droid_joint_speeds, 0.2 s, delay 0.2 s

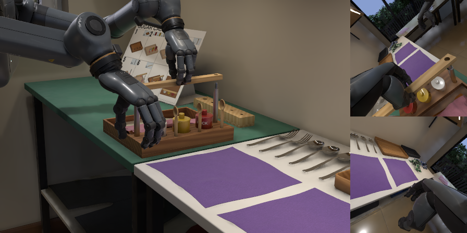R joints 102 136 -122 140 48 -61 76, 412 -489 956, 0 -1 -100, 76 -65 0, 55, tips 16 11 124, 27 82 125, 6 83 125, -16 83 121. L joints 68 24 -48 91 71 -74 -2, 575 -117 988, 1 2 -100, -31 95 2, 18, tips 18 -30 123, 25 -65 124, 6 -65 124, -14 -43 56. Torso joints 601. Base. Camera 294 -1378 1264, 20 94 -29, 98 -21 2

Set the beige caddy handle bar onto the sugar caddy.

[0.00, 0.00, 0.00, 0.00, 0.00, 0.00, 0.00, 0.42, 0.000, 0.000, 0.000, 0.000, 0.000, 0.000, 0.000, 0.000, 0.000, 0.000, 0.000, 0.000, -0.02, 0.01, 0.01, -0.01, 0.03, 0.02, -0.06, 0.96, 0.000, 0.000, 0.000, 0.000, 0.000, 0.000, 0.000, 0.000, 0.000, 0.000, 0.000, 0.000, 0.000, 0.000, 0.000, 0.00]
